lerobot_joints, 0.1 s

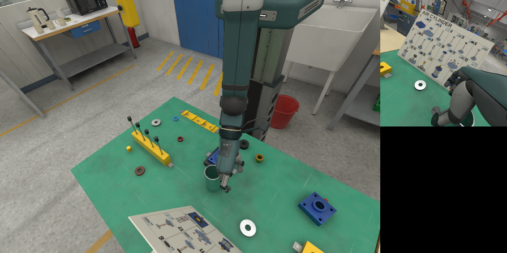R joints -30 72 103 -35 28, 511 289 122, -5 30 -95, 99 13 -1, 37, tips 15 11 114, 15 83 116, 6 44 74. Torso joints 937. Base. Camera 751 415 645, -43 -54 -72, -70 70 -11
{"j1.pos": -29.5, "j2.pos": 72.4, "j3.pos": 102.8, "j4.pos": -35.4, "j5.pos": 28.1, "grip.pos": 38, "thumb_x.pos": 15.5, "thumb_y.pos": 11.4, "thumb_z.pos": 114.5, "index_x.pos": 15.2, "index_y.pos": 82.6, "index_z.pos": 115.6, "middle_x.pos": 6.1, "middle_y.pos": 43.6, "middle_z.pos": 74.2, "t1.pos": 937.0, "forward.pos": 0.0, "left.pos": 0.0, "turn_left.pos": 0.0}

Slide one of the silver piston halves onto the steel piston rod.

{"j1.pos": -30.9, "j2.pos": 80.4, "j3.pos": 92.0, "j4.pos": -34.9, "j5.pos": 34.5, "grip.pos": 39, "thumb_x.pos": 15.4, "thumb_y.pos": 10.5, "thumb_z.pos": 113.5, "index_x.pos": 15.2, "index_y.pos": 83.4, "index_z.pos": 114.8, "middle_x.pos": 6.0, "middle_y.pos": 43.8, "middle_z.pos": 74.1, "t1.pos": 937.0, "forward.pos": 0.0, "left.pos": 0.0, "turn_left.pos": 0.0}
